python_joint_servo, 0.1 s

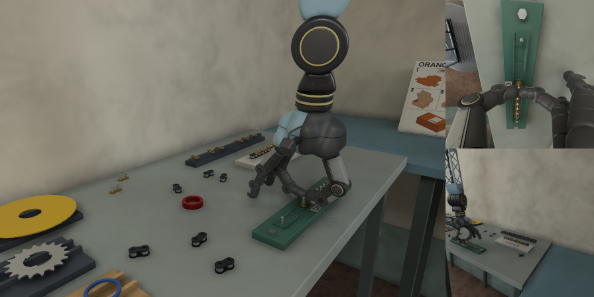R joints -14 37 -9 140 -19 1 23, 481 15 889, 6 -9 -99, 100 6 6, 0, tips 0 -13 158, 30 95 176, 0 7 160, -30 96 176. Torso joints 606. Camera 221 524 1159, 65 -70 -30, -74 -68 0
arm.servo_j([-0.241, 0.643, -0.155, 2.439, -0.340, 0.014, 0.401])
arm.gripper.move(0.000)
arm.move_thumb(0.000, -0.013, 0.158)
arm.move_index(0.030, 0.095, 0.176)
arm.move_middle(0.000, 0.007, 0.160)
arm.move_ring(-0.030, 0.096, 0.176)
torso.move(0.606)

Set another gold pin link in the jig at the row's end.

arm.servo_j([-0.248, 0.660, -0.160, 2.436, -0.337, -0.001, 0.402])
arm.move_thumb(0.000, -0.010, 0.156)
arm.move_middle(0.000, 0.002, 0.157)
